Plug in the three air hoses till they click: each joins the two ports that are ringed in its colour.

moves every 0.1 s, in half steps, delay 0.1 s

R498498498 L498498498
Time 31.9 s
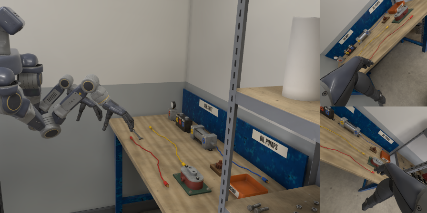C515 R456616586500600500599500517096t515488623i521606624m504606625r487607622l472604602e377618590 L406634665500600500401500484096t515512623i521394624m504394625r487393622l472396602e329639670

hold
Ri501500500r500489501l500498501
Ri502500500m501500500r500458494l502476507
Rm502500500r502437467l506446496
Rm502500500r503449447l507439468
Ri501500500r502476456l505461455
Rr501496479l501489465
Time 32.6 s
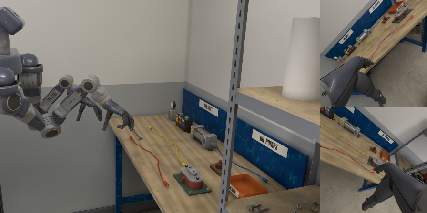C515 R456616586500600500599500516096t515488623i523606624m506606625r490540581l478542587e377618590 L406634665500600500401500483096t515512623i521394624m504394625r487393622l472396602e329639670

Rl500501483
Rt500501500i500499500m500499500r500501495
R493512505500506500500t500509501i500488501m500491500l501500497
R486532518500518500500t500511501i500485501m500488500
R476558533500532500500t500515501i500487500m500488500
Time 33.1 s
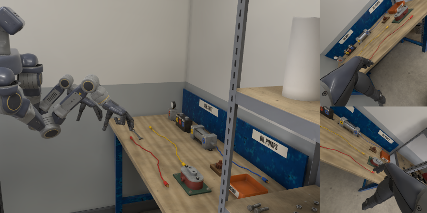C515 R456617587500600500599500515096t515490624i524602625m506604625r490540567l479539560e376619589 L406634665500600500401500483096t515512623i521394624m504394625r487393622l472396602e329639670

R466580548500544500500t500512500i500489500m500488500
R461592556500550498500t500513500i500488500m500488500
R461594558500552498500t500513500i500487500m500488500
R466586552500548500500t500513500i500488500m500488500
R471574545502542500500t500511500i500495500m500488500e474500499
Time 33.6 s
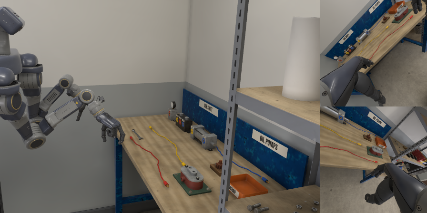C515 R446642602500600499595500470052t515513624i524578625m506582625r490540566l479539560e358630582 L406634665500600500401500483096t515512623i521394624m504394625r487393622l472396602e329639670

R476558535502534500500t500508500i500495500m500493500
R481542526500524500500t500502500i500497500m500495500
R488524515500514498500t500499500i500499500m500499500
R495506505502506498500t501512497i499494499m500492498r500500499l500500498
Rt500502500i500499500m500498500r500499500l500500499
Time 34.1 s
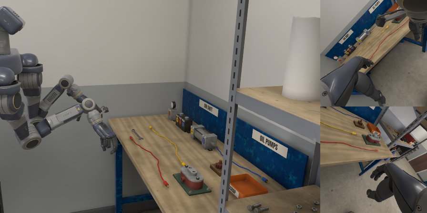C515 R442654610501600499586499449036t515521624i524572625m506572625r490540566l479539560e356629582 L406634665500600500401500483096t515512623i521394624m504394625r487393622l472396602e329639669

R498498496t501512498i500493499m500494499r500500499l500500499
Rt499495501i501502500m500503501r500500501l500500501
B502500502
B506500506
B512500511
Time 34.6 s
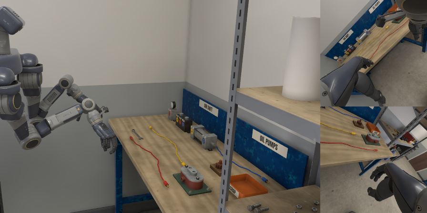C515 R442654610501600500586499449030t515525624i524570625m506570625r490540566l479539560e357629583 L406634665500600500401500483096t515512623i521394624m504394625r487393622l472396602e330639670

B519500517
B525499522
B531499527
B536500532
B541501537
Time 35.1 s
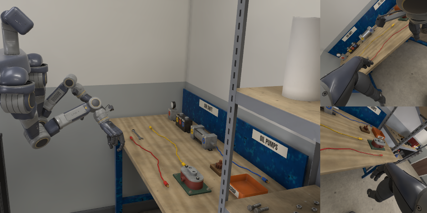C515 R452654621501600500590499456032t515523624i524570625m506571625r490540566l479539560e371629588 L412634673500600500403500475096t515512623i521394624m504394625r487393622l472396602e336639672

B545501541
B549500545
R500500500 B552500548
B555501551
B558501553
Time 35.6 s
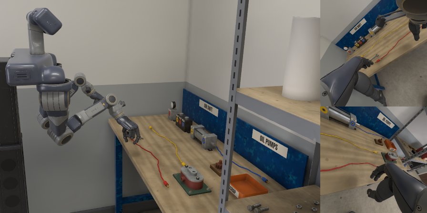C515 R470654647501600500596500472033t515523624i524570625m506571625r490540566l479539560e396629601 L421634692500600500409500459096t515512623i521394624m504394625r487393622l472396602e347639678

B560501554
B562501555
B562502556
B562502557
B561501556
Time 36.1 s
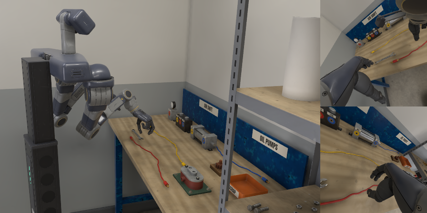C515 R485654684500600500600500493033t515523624i524570625m506571625r490540566l479539560e423629623 L429634717500600500420500441096t515512623i521394624m504394625r487393622l472396602e359639687

B560501555
B558501553
B556501551
B553501548
B549501545
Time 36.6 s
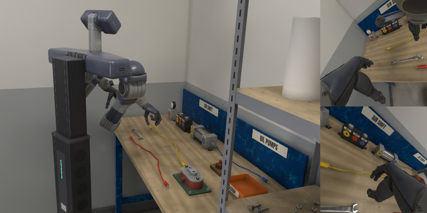C515 R492654721500600500599500513033t515523624i524570625m506571625r490540566l479539560e444629649 L430634742500600500433500425096t515512623i521394624m504394625r487393622l472396602e368639698

R498498496500500500500 B545500541
B541500537
B536500532
B530500527
B525499522
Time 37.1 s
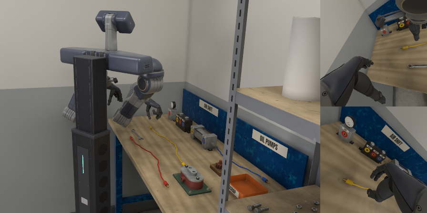C515 R493654746500600500596500527033t515523624i524570625m506571625r490540566l479539560e453629665 L428634758500600500444500417096t515512623i521394624m504394625r487393622l472396602e372639705

B519499518
R500498496 B513500512
B506500506
hold
hold
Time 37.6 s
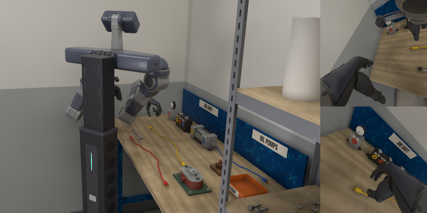C515 R492654757500600500595500532033t515523624i524570625m506571625r490540566l479539560e457629674 L427634766500600500449500414096t515512623i521394624m504394625r487393622l472396602e374639709

hold
hold
hold
hold
hold
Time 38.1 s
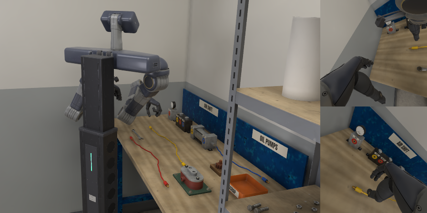C515 R492654757500600500595500532033t515523624i524570625m506571625r490540566l479539560e457629674 L427634765500600500449500414096t515512623i521394624m504394625r487393622l472396602e374639709

hold
R496518498t500502500i500498500m500498500
R492540501t501509499i499497500m500496499r500500499l500500499
R490554503t500502500i500498500m500498500l501500500
R490558503t501512497i499496499m500494498l500500499
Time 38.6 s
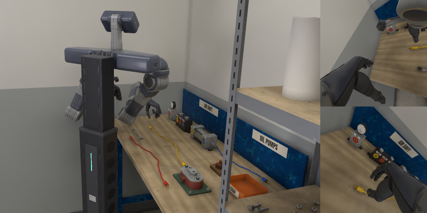C515 R491658757500600500595500532028t515525624i524569625m506569625r490540566l478539560e458630673 L427634765500600500449500414096t515512623i521394624m504394625r487393622l472396602e374639709

R492554501t500497501i500500501m500501501l501500500
R496548498i500501501
R498538496m500503501l500500501
R500530498
R502524498
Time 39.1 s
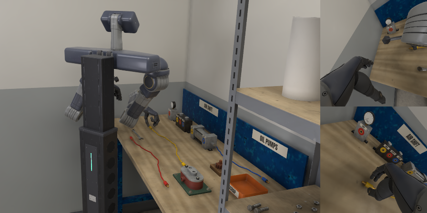C515 R489673758501600500595499532027t515526625i523568626m506568625r490540566l479539560e462633670 L427634765500600500449500414096t515512623i521394624m504394625r487393622l472396602e374639709

R500516498
R500506498
R500504496
hold
hold
R500504496t500506500i500494500m500495500
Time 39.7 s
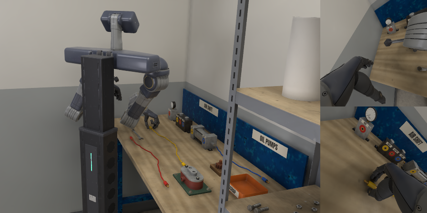C515 R489676758500600500595500532027t515526624i524568626m506568625r490540566l478539560e462634670 L427634765500600500449500414096t515512623i521394624m504394625r487393622l472396602e374639709

R501504494500498500500
Rt500506500i500493500m500495500
R502504496t500507500i500493500m500495500
Ri500494500m500495500
Rt500508499i500493499m500495500
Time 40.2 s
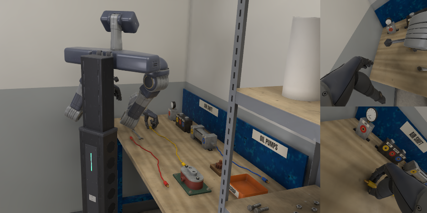C515 R488675758499600501594500533016t515529625i524560626m506561625r490540566l478539560e462634669 L427634765500600500449500414096t515512623i521394624m504394625r487393622l472396602e374639709

Rt500504499i500498499m500495500
Rt500506498i500497499m500499499
Rt503526491i498489496m500491495r500500499l501500498
Rt506544478i496479491m499483490r500500497
Rt509554465i494473485m498476485l501500497
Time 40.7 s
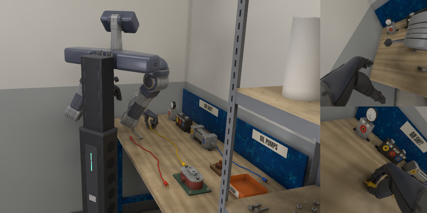C515 R489676758499600501594500533011t515532625i524557626m506558625r490540565l479539559e462634670 L427634765500600500449500414096t515512623i521394624m504394625r487393622l472396602e374639709

R505500495t509552466i496472485r500500497
R503482494t508551467i500470484m499478487r500500497l501500497
R500458496t506550467i496471484r500500497e485488508
R500426498500502500500i494472485r500500497l500500498e476478515
R500406498500506502500i494472485r500501497l500500498
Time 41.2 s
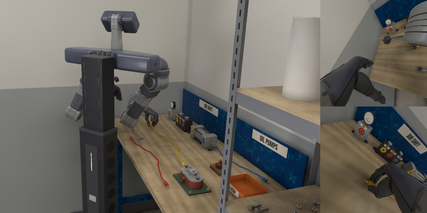C515 R489667757500600500595500532009t516533624i524557626m507557625r490540560l479539555e459632671 L427634765500600500449500414096t515512623i521394624m504394625r487393622l472396602e374639709

R504400500501522508500
R510406501500538514500m498476485r500501498l500501498
R516432502500548520500
R516460504501556522500
R516478504503558523500r499501499l500501499
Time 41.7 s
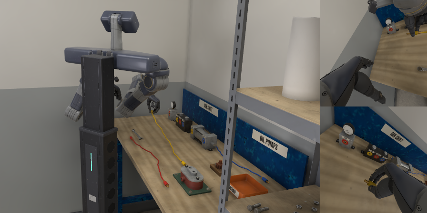C515 R491646759486599504599514496009t515534624i524557626m506558625r490541557l479540552e454618685 L427634765500600500449500414096t515512623i521394624m504394625r487393622l472396602e374639709

R516486500503558523500e499452544
R514494500508558521500e500458536
R514502500510558519500r500502499l500501499
R514510500512558520500
R512514499514558520500
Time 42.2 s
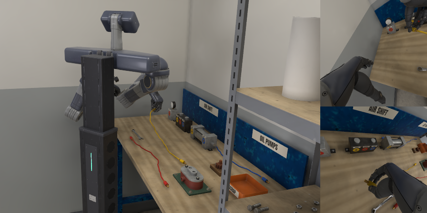C515 R494646760473594523577535447009t514534624i524557626m506558625r490543556l478542551e455609694 L427634765500600500449500414096t515512623i521394624m504394625r487393622l472396602e374639709

R512520499514558518500
R512524499514556516500
R510524499514550514500
R508522499513542512500
R506516499509532509500e494494499
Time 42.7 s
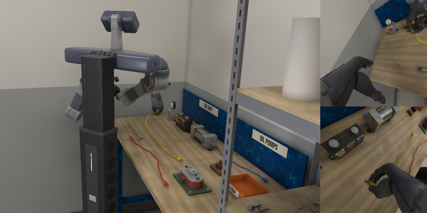C515 R497651762477586546541551425009t514534624i524557626m506558625r490543556l478542551e455608695 L427634765500600500449500414096t515512623i521394624m504394625r487393622l472396602e374639709

R504510496507522507500
R502504498504512502500
hold
hold
hold
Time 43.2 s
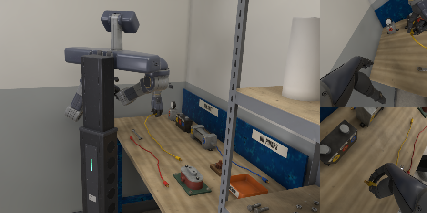C515 R498653762481583552528556422009t512534624i524556626m506559625r490543556l478542551e454607694 L427634765500600500449500414096t515512623i521394624m504394625r487393622l472396602e374639709

hold
R500498496t512550468m498474483
R501498494
hold
hold
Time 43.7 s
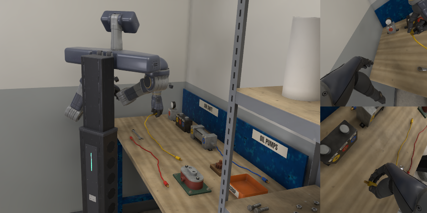C515 R498653762481583552528556422009t513534624i524556625m507559625r490543556l478542551e454608694 L427634765500600500449500414096t515512623i521394624m504394625r487393622l472396602e374639709

hold
hold
hold
hold
R500498496
hold
hold
Rt512550467m497474483
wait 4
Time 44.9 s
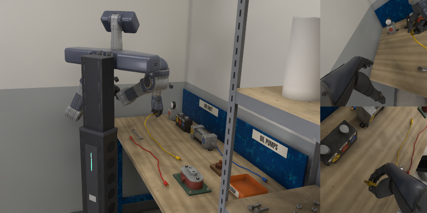C515 R498653762481583552529556422009t514534624i524556626m507558625r490543556l478542551e454608694 L427634765500600500449500414096t515512623i521394624m504394625r487393622l472396602e374639709

hold
hold
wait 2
Rt513550467i493472485
hold
hold
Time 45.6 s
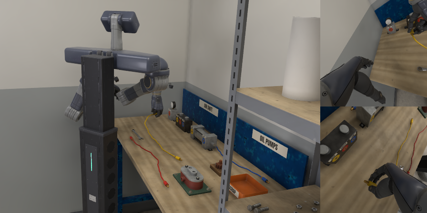C515 R498653762481583552529556422009t514534624i524556626m507558625r490543556l478542551e454608694 L427634765500600500449500414096t515512623i521394624m504394625r487393622l472396602e374639709

hold
Rt507551467i493470484m498478486
hold
hold
hold
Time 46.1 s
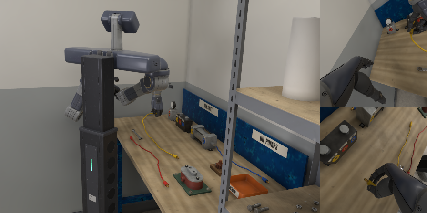C515 R498653762481583552529556422008t519533625i524558626m506555624r490543556l478542551e454608694 L427634765500600500449500414096t515512623i521394624m504394625r487393622l472396602e374639709

hold
R516508502502498498500
R533520508503496494500
R553532514503494492500t505551467i494470483m498480487
R566538518503494490500
R567536516503494490500
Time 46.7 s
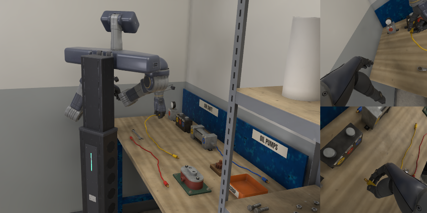C515 R505657764483583553533556424009t519533625i524558626m506555624r490543556l478542551e458610696 L427634765500600500449500414096t515512623i521394624m504394625r487393622l472396602e374639709

R559530513503494492500
R549522512505496495500
R541516511502498496500t504551468m498480488
R531510508
R522504505
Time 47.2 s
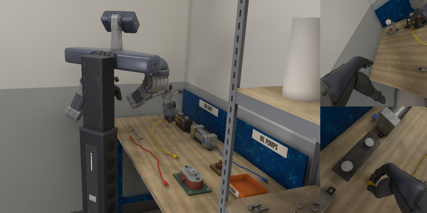C515 R521666769486583554540555427009t518533625i524557626m506556624r490543556l478542551e469613700 L427634765500600500449500414096t515512623i521394624m504394625r487393622l472396602e374639709

R512500501502500498500
hold
R500500496500500500500
hold
hold
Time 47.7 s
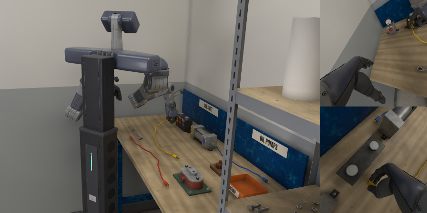C515 R523666770486583555540555427009t517533625i523557626m505556624r490543556l478542551e470613701 L427634765500600500449500414096t515512623i521394624m504394625r487393622l472396602e374639709

R508498503500504504500
R515498508499506506500t504551468
R517498506
R516498504500500502500
R514498502
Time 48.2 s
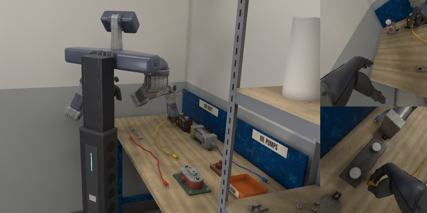C515 R526666772485583554537556425009t515533625i523557626m505557624r490543556l478542551e474611704 L427634765500600500449500414096t515512623i521394624m504394625r487393622l472396602e374639709

R512498501
R510498501
R510498501
R510498501t509550469i494472485m499476486
hold
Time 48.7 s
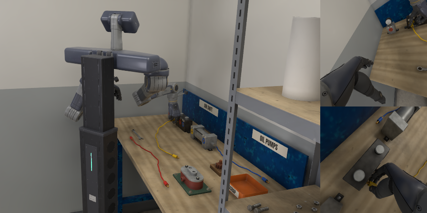C515 R528666772484583554537555425009t511534624i523556625m505559625r490543556l478542551e476610705 L427634765500600500449500414096t515512623i521394624m504394625r487393622l472396602e374639709

hold
R514496504500504502500t511549469i494473485m498474484
R516498502500508504500
R516496502500510504500t516549469i494477487m498472483
R516496504500508504500
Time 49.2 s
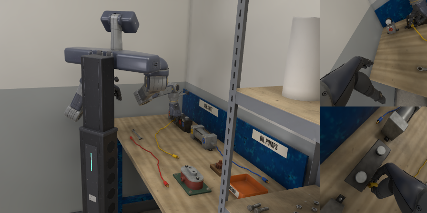C515 R529667773484583554533556424006t504535623i523551624m507561626r490543556l478542551e478609706 L427634765500600500449500414096t515512623i521394624m504394625r487393622l472396602e374639709

Rt522548469i495480488m497470481
hold
R508496499t524549469
R506498497t525549469
Rt526549468
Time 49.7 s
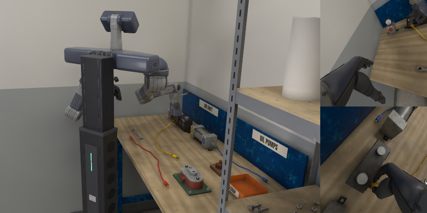C515 R530666773484583554530556423005t503535623i523550623m507561626r490543556l478542551e479608707 L427634765500600500449500414096t515512623i521394624m504394625r487393622l472396602e374639709

hold
Rt526550467m498469480
hold
hold
R506500497t522543478i496485492m499476486
